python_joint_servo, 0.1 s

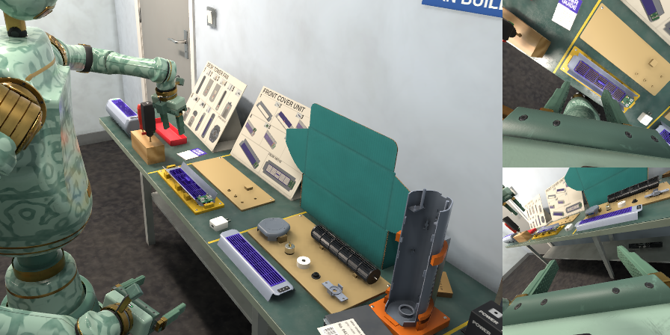R joints -33 33 2 102 -62 47 -116, 295 -255 74, 66 71 -25, 68 -71 -20, 110. L joints 37 73 -42 118 97 -108 -68, 399 412 207, 13 15 -98, 64 -77 -4, 59. Torso joints 373. Base. Camera 279 -1115 814, 22 87 -44, 97 -24 2
right.servo_j([-0.583, 0.577, 0.030, 1.785, -1.081, 0.818, -2.026])
right.gripper.move(0.110)
left.servo_j([0.654, 1.281, -0.728, 2.058, 1.690, -1.887, -1.180])
left.gripper.move(0.059)
torso.move(0.373)
base.move(0.000, 0.000, 0.000)

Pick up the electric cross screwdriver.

right.servo_j([-0.584, 0.577, 0.031, 1.786, -1.081, 0.816, -2.026])
left.servo_j([0.601, 1.456, -0.662, 2.011, 1.810, -1.738, -1.496])
